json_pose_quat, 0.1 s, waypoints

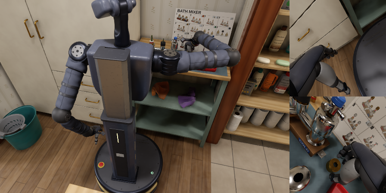R 551 -349 895, 0 1 -100, 95 31 0, 33, tips 15 14 124, 15 80 125, 6 44 74, -10 40 65, -21 39 59. L 68 242 409, 0 0 -100, -100 0 0, 96, tips 15 12 123, 21 -106 124, 4 -106 125, -13 -107 122, -28 -104 102. Base. Camera -770 -228 1673, 72 10 -68, 16 -99 1
{"right": {"position": [0.551, -0.349, 0.895], "rotation": [0.002, -0.588, -0.809, -0.003], "gripper": 0.033, "thumb": [0.015, 0.014, 0.124], "index": [0.015, 0.080, 0.125], "middle": [0.006, 0.044, 0.074], "ring": [-0.010, 0.040, 0.065], "little": [-0.021, 0.039, 0.059]}, "left": {"position": [0.068, 0.242, 0.409], "rotation": [0.000, 0.707, -0.707, 0.000], "gripper": 0.096, "thumb": [0.015, 0.012, 0.123], "index": [0.021, -0.106, 0.124], "middle": [0.004, -0.106, 0.125], "ring": [-0.013, -0.107, 0.122], "little": [-0.028, -0.104, 0.102]}, "base": [0.000, 0.000, 0.000]}

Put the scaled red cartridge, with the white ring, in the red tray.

{"right": {"position": [0.551, -0.349, 0.958], "middle": [0.006, 0.043, 0.075], "ring": [-0.010, 0.040, 0.066], "little": [-0.021, 0.040, 0.058]}, "left": {"position": [0.067, 0.242, 0.408]}}
